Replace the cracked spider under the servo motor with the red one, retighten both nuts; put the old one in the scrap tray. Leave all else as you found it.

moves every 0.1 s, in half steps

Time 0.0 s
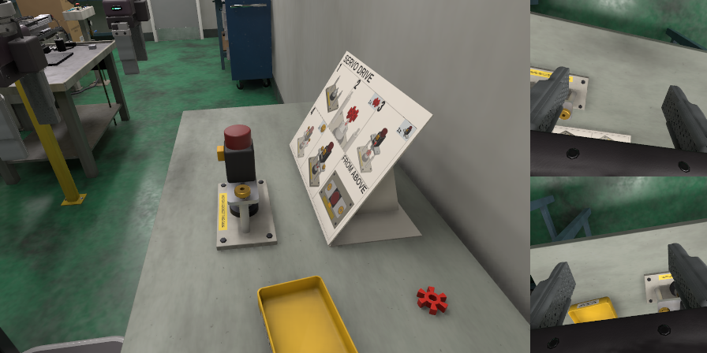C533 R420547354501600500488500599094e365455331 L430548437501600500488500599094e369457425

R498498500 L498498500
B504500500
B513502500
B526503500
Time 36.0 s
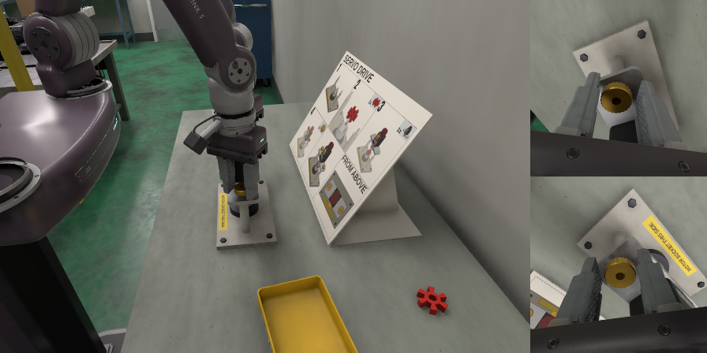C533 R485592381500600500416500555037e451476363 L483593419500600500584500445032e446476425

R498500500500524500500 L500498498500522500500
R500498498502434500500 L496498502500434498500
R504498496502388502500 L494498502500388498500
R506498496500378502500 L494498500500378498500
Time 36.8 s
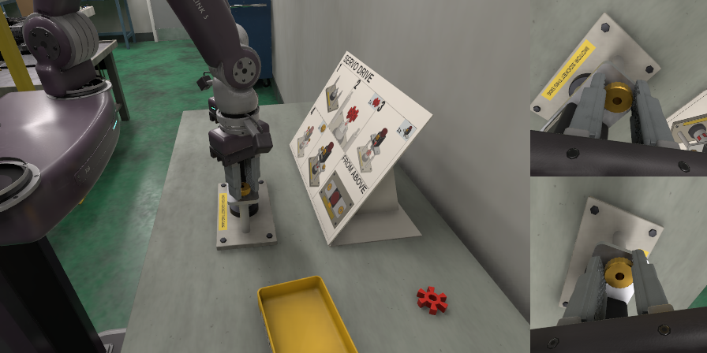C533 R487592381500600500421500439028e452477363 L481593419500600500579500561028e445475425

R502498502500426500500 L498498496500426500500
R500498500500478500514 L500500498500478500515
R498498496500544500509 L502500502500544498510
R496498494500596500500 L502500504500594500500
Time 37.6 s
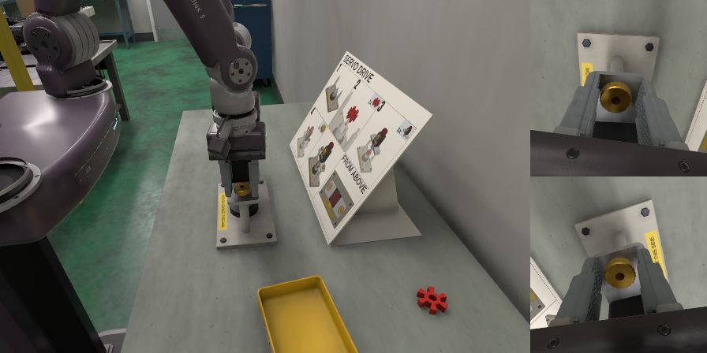C533 R486592380501600500400501503037e451476363 L483593419500600500600500497038e446476425

R492500502500622500500 L504498498498622500500
R494498502500606500462 L502498498500604500462
R496498500500522500500 L498498498500522500500
R502498496500434500500 L496498500500434498500
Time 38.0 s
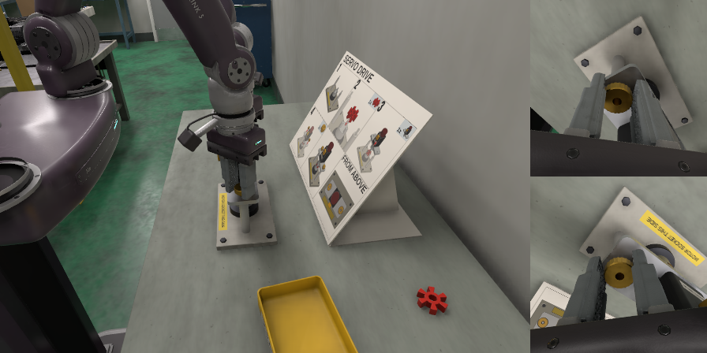C533 R485592381500600500415500553029e451476363 L483593419500600500584500446028e446476425

R504498496500388502500 L492498500502386498500
R506498498500378502500 L492498500502376500500
R506498498502376500500 L492498498500378500500
R506498500502378500500 L494498496500378500500
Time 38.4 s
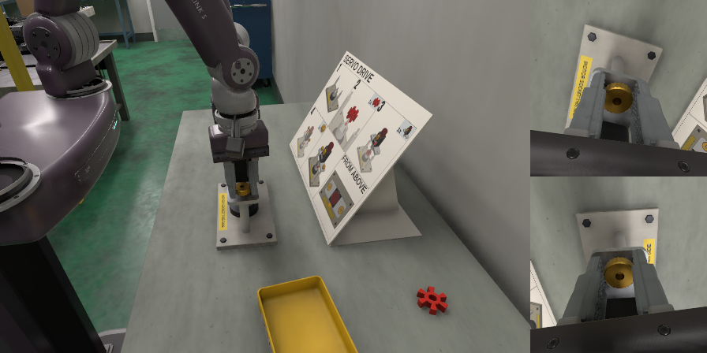C533 R486592380500600500402500479029e452477363 L482593419500600500598500521028e445476425

R504498502500378500500 L496498494500376500500
R504498502500386500500 L496498494500386500500
R502498502500426500500 L500498496500428498500
R500498500500480500514 L502500498500480498514
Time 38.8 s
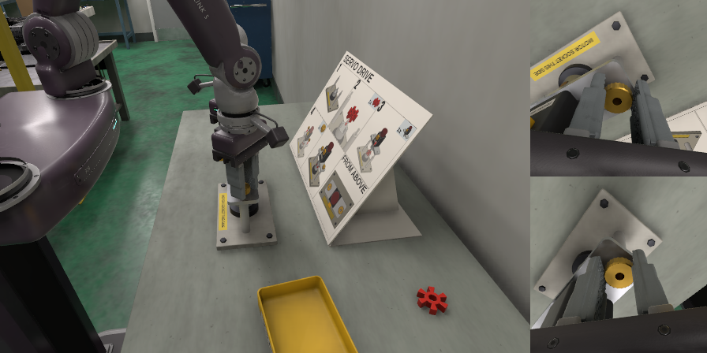C533 R487592381500600500444500417029e452477363 L481593418500600500557500582029e445475424

R498498496500544500509 L504500500500542500510
R496498494500596500500 L502500504500594500500
R492498496500618500500 L502498504500618500500
R490498498498622500500 L502496502500624500500
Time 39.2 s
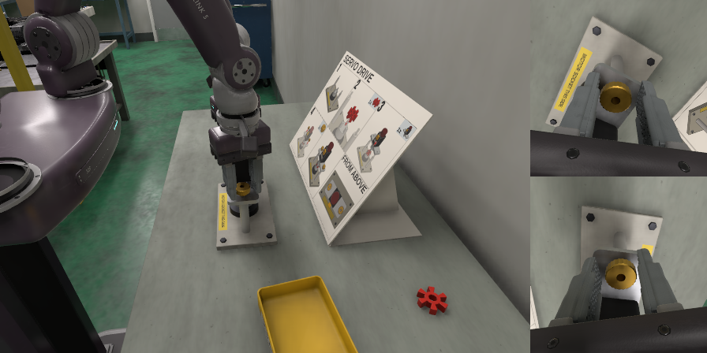C533 R487592380500600500409500459038e452477362 L482593419500600500591500541038e445476425

R490498500498624500500 L504498500498624500500
R492500500500624498500 L504498500498624500500
R492500502500620498500 L504498498500620500500
R492498502500604500462 L504498496500604500462
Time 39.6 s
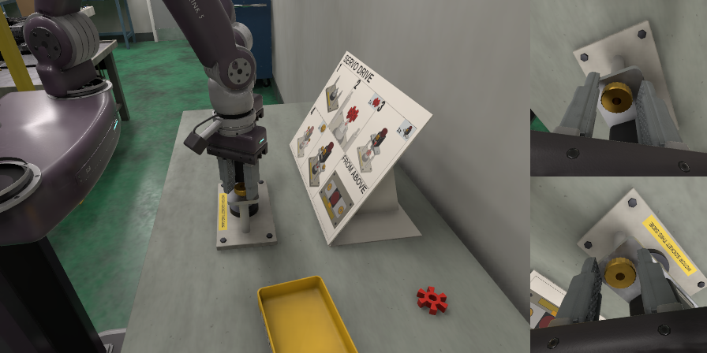C533 R485592381501600500416501554037e451476363 L483593419500600500584500446037e446476425

R496498500500524502500 L500498498500524500500
R502498496500434502500 L496498502500434498500
R504498496500388500500 L494498502500386498500
R506498498500378500500 L494498500502376498500
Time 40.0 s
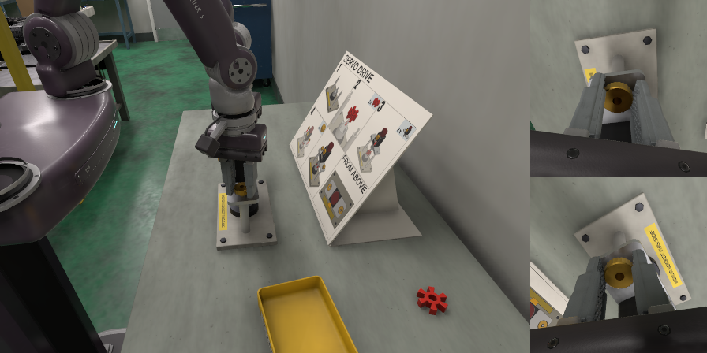C533 R486592380500600500401500513029e451476363 L482593419500600500599500488028e446476425

R506498498500376502500 L494498500502376500500
R506498500502376502500 L494498498500378500500
R504498502500378502500 L494498496500378500500
R504498502500388500500 L496498496500386500500
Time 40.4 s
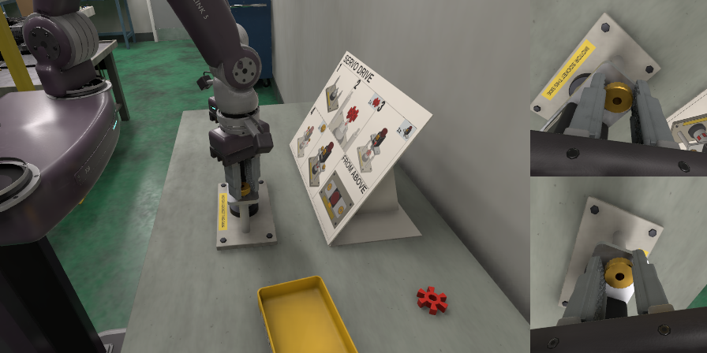C533 R487592381500600500421500439029e452477363 L481593419500600500579500561028e445475425

R502498502500428500500 L498498496500426498500
R500498500500478500514 L500500498500478498514
R498498496500544500509 L502500502500544500510
R496498494500596500500 L504498504500596500500
